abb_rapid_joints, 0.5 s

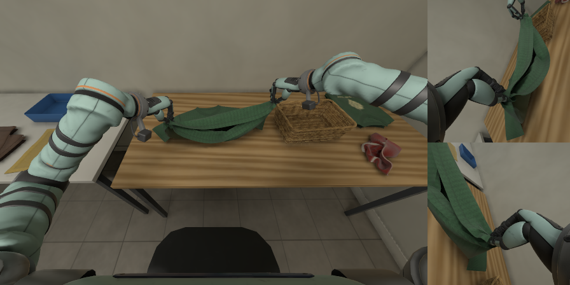R joints 70 77 -59 108 92 -49 21, 543 -218 341, 29 4 -96, 71 66 24, 0, tips 11 30 105, 18 41 105, 4 43 106. L joints 44 46 -19 134 81 -108 63, 441 138 341, 29 -4 -96, -80 54 -26, 0, tips 12 -32 105, 18 -41 105, 4 -41 105. Torso joints 324. Base. Head 0 48. Camera 98 0 648, 63 0 -78, 0 -100 0
T_ROB_R: MoveAbsJ [70.5,77.4,-59.0,108.3,91.8,-48.5,21.2], vmax, fine, tool0;
T_ROB_R: g_MoveTo 0.0;
T_ROB_R: Set_thumb [11.2,29.7,104.9];
T_ROB_R: Set_index [17.7,40.6,105.0];
T_ROB_R: Set_middle [3.9,42.9,105.9];
T_ROB_L: MoveAbsJ [43.9,45.9,-18.9,134.1,81.0,-108.4,63.0], vmax, fine, tool0;
T_ROB_L: g_MoveTo 0.0;
T_ROB_L: Set_thumb [11.6,-31.9,104.8];
T_ROB_L: Set_index [18.3,-41.4,105.3];
T_ROB_L: Set_middle [3.6,-40.5,105.0];
Set_torso [323.9];
Set_base [0.0,0.0,0.0];
Set_head [-0.1,48.0];

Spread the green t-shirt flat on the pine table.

T_ROB_R: MoveAbsJ [75.9,74.9,-55.9,102.2,87.5,-49.1,24.4], vmax, fine, tool0;
T_ROB_R: Set_thumb [17.8,67.7,83.3];
T_ROB_R: Set_index [14.7,16.4,90.8];
T_ROB_R: Set_middle [4.3,29.6,97.8];
T_ROB_L: MoveAbsJ [56.0,46.0,-21.7,138.7,81.1,-118.3,83.1], vmax, fine, tool0;
T_ROB_L: Set_thumb [18.1,-67.5,84.2];
T_ROB_L: Set_index [14.7,-17.8,91.4];
T_ROB_L: Set_middle [4.4,-28.6,98.0];
Set_torso [325.2];
